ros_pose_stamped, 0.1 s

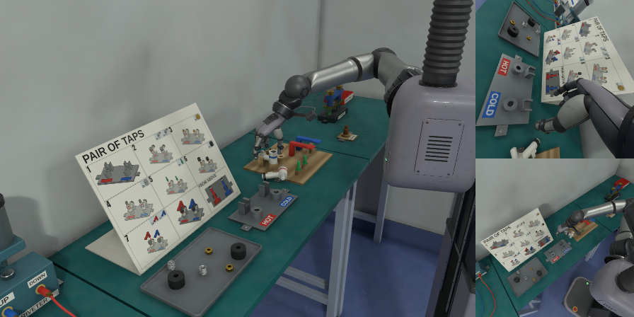R 421 -195 137, -1 -4 -100, 82 58 -3, 40, tips 13 4 105, 13 77 105, 5 37 62, -8 34 55. Base. Camera 228 861 639, 23 -87 -43, -97 -25 -3
pose: {position: {x: 0.4209, y: -0.1953, z: 0.1368}, orientation: {x: 0.459, y: 0.888, z: -0.021, w: 0.004}}
gripper: {position: 0.0399}
thumb: {thumb_x: 0.0128, thumb_y: 0.0041, thumb_z: 0.1047}
index: {index_x: 0.0127, index_y: 0.0766, index_z: 0.1051}
middle: {middle_x: 0.0048, middle_y: 0.0366, middle_z: 0.0623}
ring: {ring_x: -0.0080, ring_y: 0.0338, ring_z: 0.0550}
base: {forward: 0.0000, left: 0.0000, turn_left: 0.000}

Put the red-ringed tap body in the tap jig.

pose: {position: {x: 0.4128, y: -0.2291, z: 0.1402}, orientation: {x: 0.526, y: 0.849, z: -0.040, w: -0.022}}
gripper: {position: 0.0242}
thumb: {thumb_x: 0.0128, thumb_y: 0.0161, thumb_z: 0.1047}
index: {index_x: 0.0127, index_y: 0.0636, index_z: 0.1051}
middle: {middle_x: 0.0049, middle_y: 0.0360, middle_z: 0.0627}
ring: {ring_x: -0.0080, ring_y: 0.0338, ring_z: 0.0551}
base: {forward: -0.0001, left: -0.0001, turn_left: 0.000}
